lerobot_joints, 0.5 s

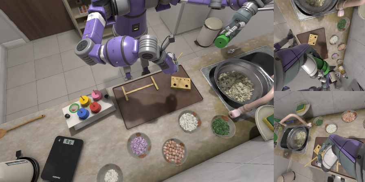R joints 104 29 -67 91 101 -75 85, 474 56 309, -49 70 -52, 79 10 -61, 0, tips 18 37 106, 19 52 108, 6 45 63, -10 42 56. L joints 91 65 -38 89 -61 90 -35, 499 254 399, 38 -92 -4, 8 -2 100, 32, tips 12 -23 124, 24 -69 125, 6 -70 125, -10 -43 56. Torso joints 494. Base. Camera 814 -256 855, -42 13 -90, 34 94 -2
{"right_j1.pos": 104.3, "right_j2.pos": 29.2, "right_j3.pos": -67.3, "right_j4.pos": 90.8, "right_j5.pos": 101.4, "right_j6.pos": -75.2, "right_j7.pos": 84.9, "right_grip.pos": 0, "right_thumb_x.pos": 17.9, "right_thumb_y.pos": 37.1, "right_thumb_z.pos": 105.9, "right_index_x.pos": 19.0, "right_index_y.pos": 52.3, "right_index_z.pos": 107.9, "right_middle_x.pos": 6.1, "right_middle_y.pos": 44.7, "right_middle_z.pos": 62.9, "right_ring_x.pos": -9.9, "right_ring_y.pos": 42.2, "right_ring_z.pos": 55.9, "left_j1.pos": 90.6, "left_j2.pos": 65.2, "left_j3.pos": -37.9, "left_j4.pos": 88.8, "left_j5.pos": -61.1, "left_j6.pos": 90.4, "left_j7.pos": -35.3, "left_grip.pos": 33, "left_thumb_x.pos": 12.5, "left_thumb_y.pos": -22.7, "left_thumb_z.pos": 123.7, "left_index_x.pos": 23.5, "left_index_y.pos": -69.0, "left_index_z.pos": 125.1, "left_middle_x.pos": 5.9, "left_middle_y.pos": -70.0, "left_middle_z.pos": 125.2, "left_ring_x.pos": -9.8, "left_ring_y.pos": -42.7, "left_ring_z.pos": 55.7, "t1.pos": 494.4, "forward.pos": 0.0, "left.pos": 0.0, "turn_left.pos": 0.0}

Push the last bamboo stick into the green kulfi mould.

{"right_j1.pos": 105.6, "right_j2.pos": 40.6, "right_j3.pos": -64.0, "right_j4.pos": 93.7, "right_j5.pos": 114.3, "right_j6.pos": -78.2, "right_j7.pos": 108.8, "right_grip.pos": 0, "right_thumb_x.pos": 18.7, "right_thumb_y.pos": 42.8, "right_thumb_z.pos": 103.0, "right_index_x.pos": 20.0, "right_index_y.pos": 47.3, "right_index_z.pos": 105.2, "right_middle_x.pos": 6.1, "right_middle_y.pos": 44.8, "right_middle_z.pos": 62.9, "right_ring_x.pos": -9.8, "right_ring_y.pos": 41.4, "right_ring_z.pos": 56.4, "left_j1.pos": 87.0, "left_j2.pos": 66.5, "left_j3.pos": -35.9, "left_j4.pos": 106.5, "left_j5.pos": -64.4, "left_j6.pos": 80.4, "left_j7.pos": -37.2, "left_grip.pos": 17, "left_thumb_x.pos": 19.7, "left_thumb_y.pos": -62.7, "left_thumb_z.pos": 107.7, "left_index_x.pos": 20.5, "left_index_y.pos": -47.2, "left_index_z.pos": 117.4, "left_middle_x.pos": 5.7, "left_middle_y.pos": -48.9, "left_middle_z.pos": 116.9, "left_ring_x.pos": -9.8, "left_ring_y.pos": -41.9, "left_ring_z.pos": 56.5, "t1.pos": 493.9, "forward.pos": 0.1, "left.pos": -0.2, "turn_left.pos": 0.0}
